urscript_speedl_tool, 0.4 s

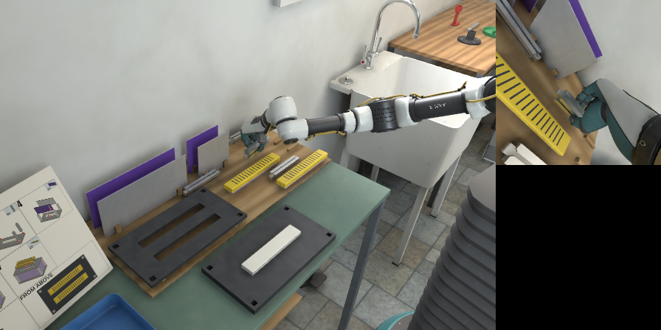R 54 812 1196, 14 95 27, -88 -1 48, 19, tips 16 28 124, 21 62 125, 5 61 125, -12 61 121, -28 58 109. Base. Camera 1742, 2 60 80, 100 -4 0

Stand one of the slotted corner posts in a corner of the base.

speedl(in_tool([0.130, -0.092, -0.149, -0.06, 0.50, 0.07]), a=5)
rq_move(244)
set_thumb([0.000, 0.000, 0.000])
set_index([0.000, 0.000, 0.000])
set_middle([0.000, 0.000, 0.000])
set_ring([0.000, 0.000, 0.000])
set_little([0.000, 0.000, 0.000])
set_base([0.000, 0.000, 0.000])
